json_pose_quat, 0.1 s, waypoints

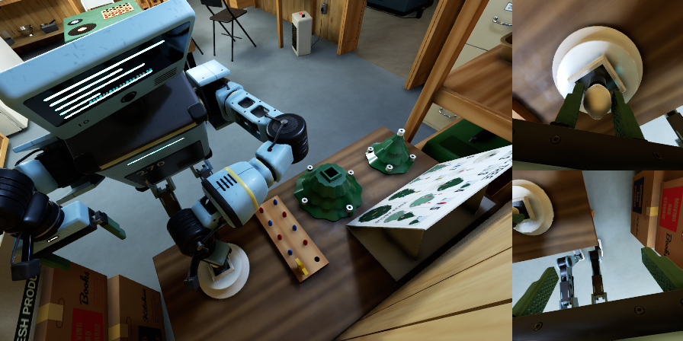R 384 -199 275, 0 0 -100, 0 -100 0, 110. L 479 0 86, 0 0 -100, -76 -65 0, 36. Base. Camera 746 67 727, -58 22 -78, 51 85 -13
{"right": {"position": [0.384, -0.199, 0.275], "rotation": [0.000, -1.000, 0.000, 0.001], "gripper": 0.110}, "left": {"position": [0.479, 0.000, 0.086], "rotation": [0.001, -0.908, 0.420, 0.002], "gripper": 0.036}, "base": [0.000, 0.000, 0.000]}

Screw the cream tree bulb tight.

{"right": {"position": [0.384, -0.199, 0.276]}, "left": {"position": [0.479, 0.000, 0.087], "rotation": [0.001, -0.943, 0.332, 0.003], "gripper": 0.023}}
